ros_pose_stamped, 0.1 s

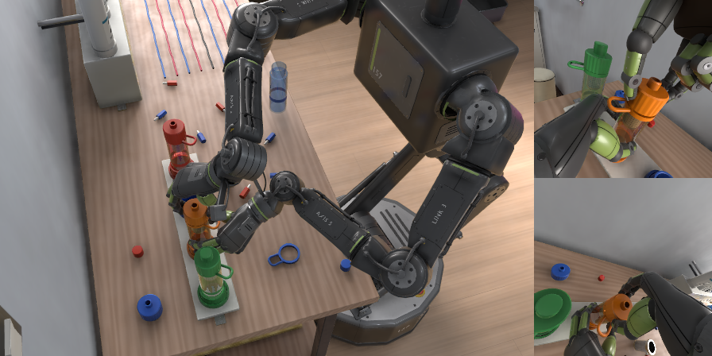R 573 42 178, -1 -4 -100, 78 -63 2, 41, tips 13 19 124, 23 75 125, 6 75 125, -10 43 56, -22 41 51. L 573 44 78, 63 -53 -56, -64 -76 0, 41, tips 16 -16 125, 24 -72 125, 6 -73 125, -10 -43 56, -22 -42 51. Base. Camera 700 644 1120, -25 -53 -81, -90 43 0
right_pose: {position: {x: 0.5731, y: 0.0424, z: 0.1778}, orientation: {x: 0.903, y: 0.429, z: -0.015, w: 0.015}}
right_gripper: {position: 0.0414}
right_thumb: {thumb_x: 0.0132, thumb_y: 0.0186, thumb_z: 0.1242}
right_index: {index_x: 0.0229, index_y: 0.0751, index_z: 0.1254}
right_middle: {middle_x: 0.0063, middle_y: 0.0749, middle_z: 0.1252}
right_ring: {ring_x: -0.0099, ring_y: 0.0429, ring_z: 0.0558}
right_little: {little_x: -0.0216, little_y: 0.0415, little_z: 0.0510}
left_pose: {position: {x: 0.5733, y: 0.0436, z: 0.0779}, orientation: {x: 0.830, y: -0.303, z: 0.439, w: 0.161}}
left_gripper: {position: 0.0411}
left_thumb: {thumb_x: 0.0161, thumb_y: -0.0163, thumb_z: 0.1246}
left_index: {index_x: 0.0243, index_y: -0.0718, index_z: 0.1254}
left_middle: {middle_x: 0.0056, middle_y: -0.0730, middle_z: 0.1255}
left_ring: {ring_x: -0.0105, ring_y: -0.0433, ring_z: 0.0555}
left_little: {little_x: -0.0220, little_y: -0.0418, little_z: 0.0511}
base: {forward: 0.0000, left: 0.0000, turn_left: 0.000}

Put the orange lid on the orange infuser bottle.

right_pose: {position: {x: 0.5700, y: 0.0414, z: 0.1737}, orientation: {x: 0.922, y: 0.386, z: -0.023, w: 0.018}}
right_gripper: {position: 0.0265}
right_thumb: {thumb_x: 0.0175, thumb_y: 0.0504, thumb_z: 0.1152}
right_index: {index_x: 0.0212, index_y: 0.0585, index_z: 0.1221}
right_middle: {middle_x: 0.0061, middle_y: 0.0589, middle_z: 0.1203}
right_ring: {ring_x: -0.0101, ring_y: 0.0432, ring_z: 0.0556}
right_little: {little_x: -0.0212, little_y: 0.0415, little_z: 0.0510}
left_pose: {position: {x: 0.5729, y: 0.0431, z: 0.0777}, orientation: {x: 0.830, y: -0.303, z: 0.439, w: 0.160}}
left_gripper: {position: 0.0263}
left_thumb: {thumb_x: 0.0180, thumb_y: -0.0411, thumb_z: 0.1195}
left_index: {index_x: 0.0228, index_y: -0.0596, index_z: 0.1226}
left_middle: {middle_x: 0.0059, middle_y: -0.0597, middle_z: 0.1215}
left_ring: {ring_x: -0.0107, ring_y: -0.0436, ring_z: 0.0553}
left_little: {little_x: -0.0216, little_y: -0.0418, little_z: 0.0510}
